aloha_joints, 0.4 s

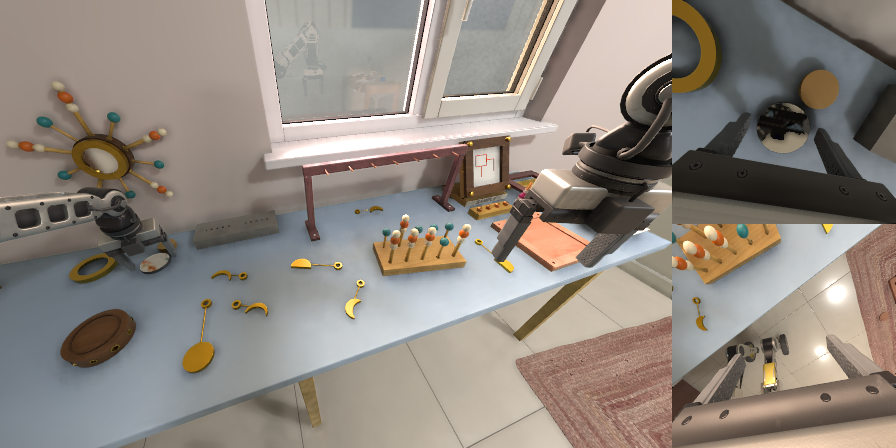R joints -24 133 26 116 -55 71 -141, 377 -273 248, 0 0 -100, 0 -100 0, 110. L joints 89 60 -119 55 -78 57 -149, 500 551 22, 13 10 -99, 59 -80 0, 87. Torso joints 362. Base. Camera 125 8 486, 77 7 -63, 9 -100 0
[1.552, 1.046, -2.083, 0.963, -1.356, 0.993, -2.608, 0.79, -0.414, 2.328, 0.458, 2.018, -0.963, 1.233, -2.468, 1.00, 0.362, 0.000, 0.000, 0.000]

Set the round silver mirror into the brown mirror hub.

[1.544, 1.042, -2.084, 0.959, -1.358, 0.985, -2.601, 0.79, -0.414, 2.328, 0.458, 2.019, -0.963, 1.232, -2.468, 1.00, 0.362, 0.000, 0.000, 0.000]
